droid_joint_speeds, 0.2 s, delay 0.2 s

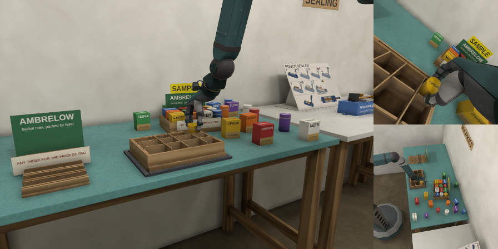R joints 48 81 82 -20 10, 471 -432 79, 8 6 -99, 55 -83 -1, 51, tips 15 13 125, 21 79 125, 4 80 125. Torso joints 917. Base. Camera 395 500 322, 10 -96 -25, -99 -11 0

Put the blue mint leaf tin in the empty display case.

[-0.14, -0.14, 0.03, 0.05, 0.35, 0.46, 0.000, 0.000, 0.000, 0.000, 0.000, 0.000, 0.000, 0.000, 0.000, -0.001, 0.000, 0.000, 0.00]
